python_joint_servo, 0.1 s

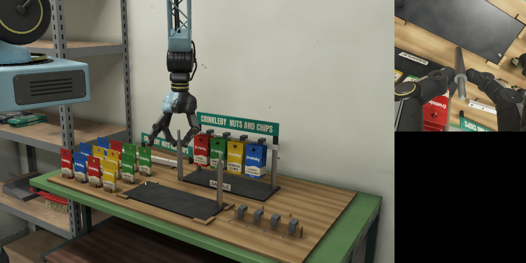R joints -4 53 17 111 -36 22 -81, 623 189 203, -2 2 -100, -64 77 3, 12, tips 0 -19 175, 30 95 176, 0 17 178, -30 106 171. Torso joints 869. Camera -186 -925 614, 60 75 -26, 78 -62 0
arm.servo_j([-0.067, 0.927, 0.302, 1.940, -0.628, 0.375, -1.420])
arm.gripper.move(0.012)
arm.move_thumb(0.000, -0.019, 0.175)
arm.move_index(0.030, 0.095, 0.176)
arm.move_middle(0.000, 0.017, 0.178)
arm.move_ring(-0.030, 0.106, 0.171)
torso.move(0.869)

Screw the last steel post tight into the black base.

arm.servo_j([-0.106, 0.930, 0.313, 1.946, -0.661, 0.378, -1.499])
arm.gripper.move(0.000)
arm.move_thumb(0.000, -0.001, 0.168)
arm.move_middle(0.000, -0.011, 0.164)
arm.move_ring(-0.030, 0.108, 0.170)
